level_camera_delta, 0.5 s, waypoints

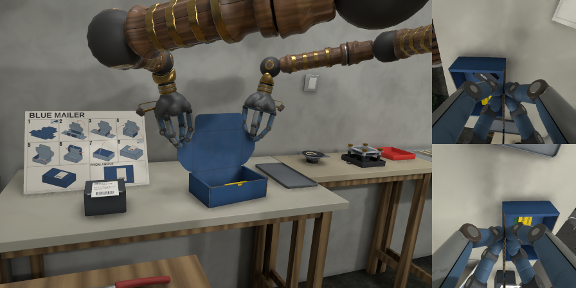R 159 268 1226, -19 97 -16, -24 -20 -95, 4, tips 0 -11 178, 12 1 178, 1 12 178, -11 0 179. L -112 268 1071, 23 97 9, -94 20 26, 4, tips 0 11 178, 12 -1 179, 1 -12 178, -11 0 178. Base. Camera 457, 1 24 97, 100 -5 0

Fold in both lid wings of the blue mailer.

R504499488500529498496t500513492i480499487m498480487r522501486 L508499491499471501496t500486491i478503486m499520487r521500486 B500500500
